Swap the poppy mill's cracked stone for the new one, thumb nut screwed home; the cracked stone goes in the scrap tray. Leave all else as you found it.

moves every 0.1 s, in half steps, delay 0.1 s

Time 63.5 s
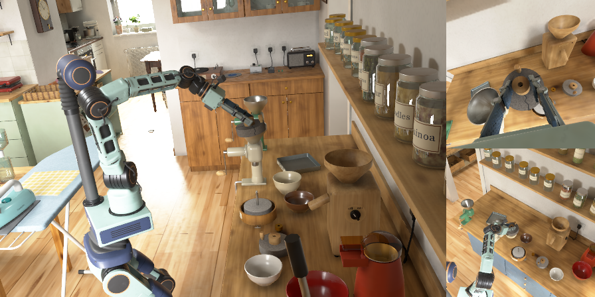C522 R506632652578563492490500401041e378593611

R545452585500500491500e527476598
R549468590
R550476588498498495500
R548482583498498495500
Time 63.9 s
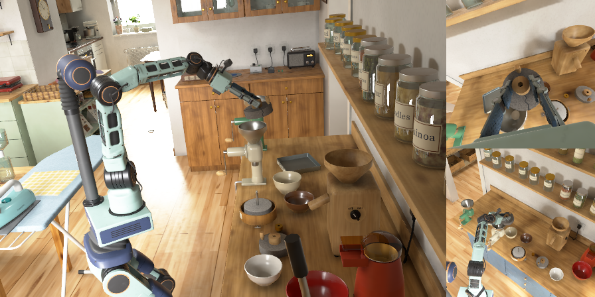C522 R516622670580560492490500401041e383588633

R550488579
R556504578500500496500
R559518580
R558532581499498497500
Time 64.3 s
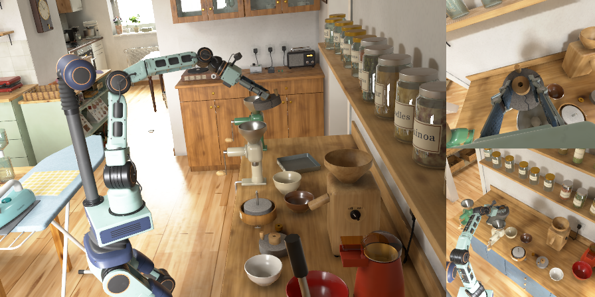C522 R527621688581558493491500400041e387591666

R553542579500496500500
R548554571
R546560566501498503500
R544568562501498503500
